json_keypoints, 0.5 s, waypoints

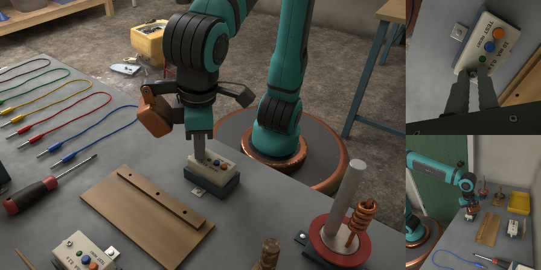R 601 -93 70, -1 0 -100, 92 39 0, 13. Camera 1032 87 497, -71 -29 -64, -36 93 -1
{"arm": {"points": [602.1, -92.7, 189.5, 586.4, -99.0, 69.6, 616.4, -86.1, 69.4]}}

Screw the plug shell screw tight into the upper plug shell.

{"arm": {"points": [600.8, -92.5, 189.4, 602.9, -108.9, 69.4, 598.7, -76.4, 69.4]}}
